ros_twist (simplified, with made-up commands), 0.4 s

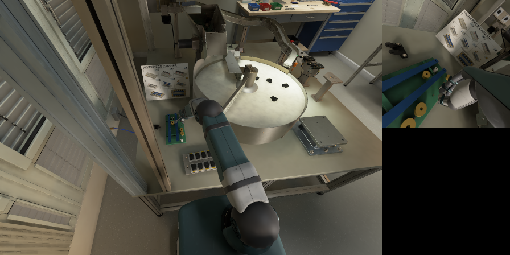R 746 167 63, 0 0 -100, 98 22 0, 4, tips 15 38 124, 25 58 126, 6 56 125. Base. Camera 16 167 919, 62 -5 -79, -8 -100 0

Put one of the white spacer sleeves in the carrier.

twist: {linear: {x: -0.216, y: -0.010, z: 0.029}, angular: {x: 0.02, y: -0.01, z: 0.02}}
gripper: {position: 0.000}
thumb: {thumb_x: 0.000, thumb_y: 0.000, thumb_z: 0.000}
index: {index_x: 0.000, index_y: 0.000, index_z: 0.000}
middle: {middle_x: 0.000, middle_y: -0.003, middle_z: -0.004}
cmd_vel: {linear: {x: 0.000, y: 0.000}, angular: {z: 0.000}}
